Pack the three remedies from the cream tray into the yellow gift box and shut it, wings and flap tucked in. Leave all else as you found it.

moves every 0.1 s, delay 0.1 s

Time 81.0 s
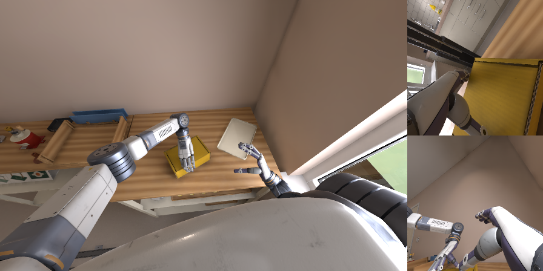C553 R536631318404508528510418557096t515488623i521605624m504606626r488607622l472603603e600613223 L479666337528596505504493600096t517532610i520386619m504380616r488380614l472389598e434591294 E482553

L500501500
hold
hold
L500500500500500500500
hold
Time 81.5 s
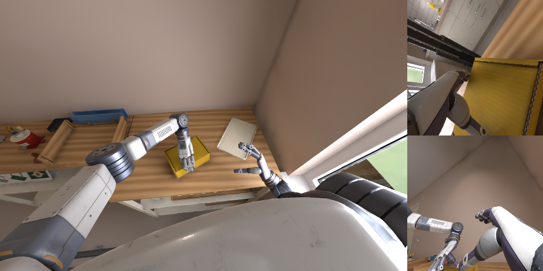C553 R536631318404508528510418557096t515488623i521605624m504606626r488607622l472603603e600613223 L479666337528596506503493600096t516531611i520386618m504380616r488380614l472389598e432591294 E482553

hold
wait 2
Lt499500500i501497498m500497498r500498498l499496497
Lt500504497i501490493m500493495r500492494l499493494
Lt500506495i501487491m500490493r500489491l498489490
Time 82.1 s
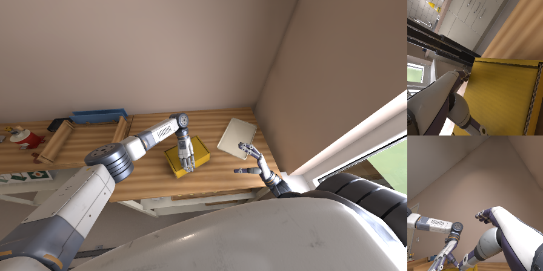C553 R536631318404508528510418557096t515488623i521605624m504606626r488607622l472603603e600613223 L479666337527596507503492600096t515530611i520385618m504380616r488380613l472388597e432591294 E482553

Lt500506495i500488491m500492494
hold
Ll499496495
Ll499496495
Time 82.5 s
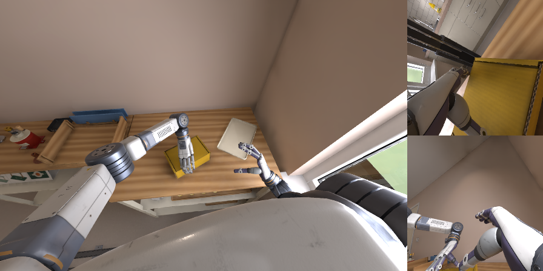C553 R536631318404508528510418557096t515488623i521605624m504606626r488607622l472603603e600613223 L479666337527596506503493600096t515536606i521371608m504370609r488369605l470379589e432591294 E482553

L500498500
L501490499498502500500l499497496
L501480497
L497472493499498500500
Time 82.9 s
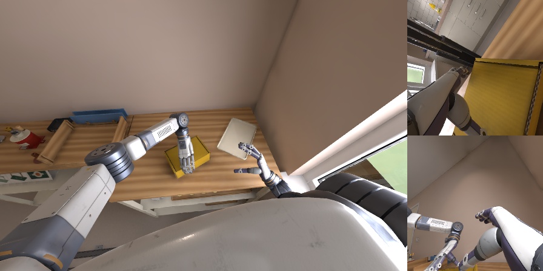C553 R536631318404508528510418557096t515488623i521605624m504606626r488607622l472603603e600613223 L479665337528596505504493600096t515537606i521370607m504370608r488369604l470377586e432591294 E482553

L489468489500492500500
L481469484500486500500
L477474479499482499500
L475478477499481499500e447499476
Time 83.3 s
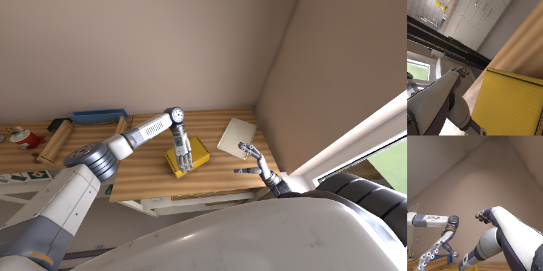C553 R536631318404508528510418557096t515488623i521605624m504606626r488607622l472603603e599613223 L475653333527596507495494600096t515537606i521370607m504370608r488369604l470377586e418589291 E482553

L476479477499481499500e451496475
L479482481500484500500e461496477
L484486485500487500500
L491492491499493500500
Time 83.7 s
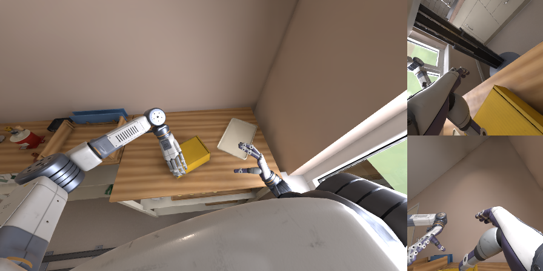C553 R536631318404508528510418557096t515488623i521605624m504606626r488607622l472603603e600613223 L466644324525596514469494595096t515537606i521370607m504370608r488369604l470377586e399588281 E482553

L497497497499497500500
hold
hold
hold
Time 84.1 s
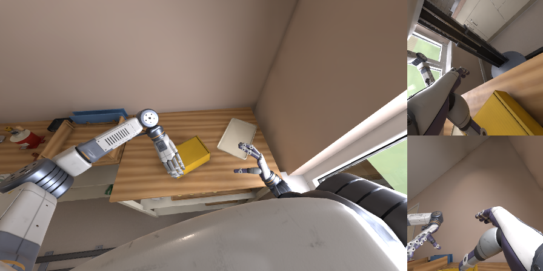C553 R536631318404508528510418557096t515488623i521605624m504606626r488607622l472603603e600613223 L463642322523596515462495593096t515537606i521370607m504370608r488369604l470377586e395588278 E482553

hold
hold
hold
hold
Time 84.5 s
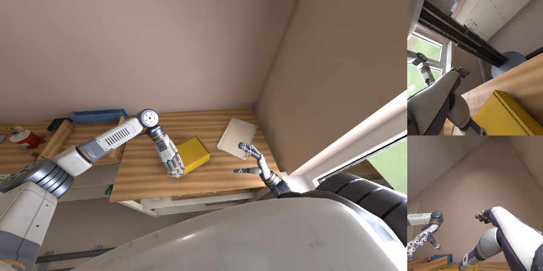C553 R536631318404508528510418557096t515488623i521605624m504606626r488607622l472603603e600613223 L463642322523596515463495593096t515537606i521370607m504370608r488369604l470377586e395588279 E482553

hold
hold
hold
hold
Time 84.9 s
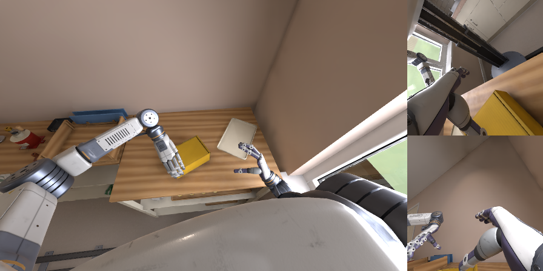C553 R536631318404508528510418557096t515488623i521605624m504606626r488607622l472603603e600613223 L463642322523596515463495593096t515537606i521370607m504370608r488369604l470377586e395588278 E482553

hold
hold
hold
hold
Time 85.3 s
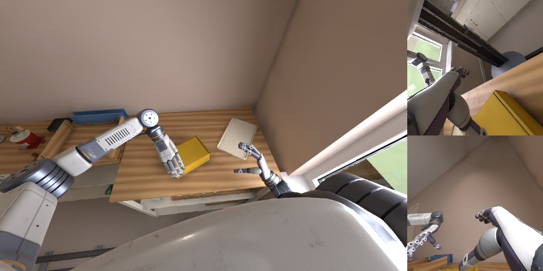C553 R536631318404508528510418557096t515488623i521605624m504606626r488607622l472603603e600613223 L463642322523596515463495593096t515537606i521370607m504370608r488369604l470377586e395588279 E482553

done
